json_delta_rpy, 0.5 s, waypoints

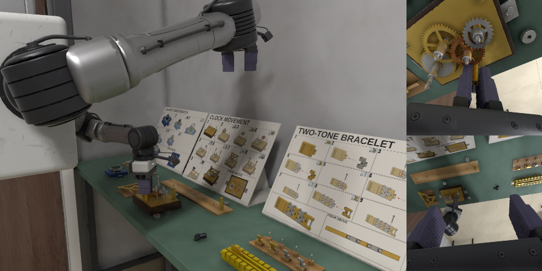R 607 22 452, 0 0 -100, 0 -100 0, 94. L 358 194 66, 0 0 -100, -64 -77 0, 11. Base. Camera -39 -776 424, 53 83 -17, 84 -54 -2

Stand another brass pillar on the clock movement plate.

{"left": {"position": {"x": -0.2, "y": 0.1, "z": -0.1}, "rotation": {"roll": 0.0, "pitch": -0.1, "yaw": 0.0}, "grip": 0.27}}
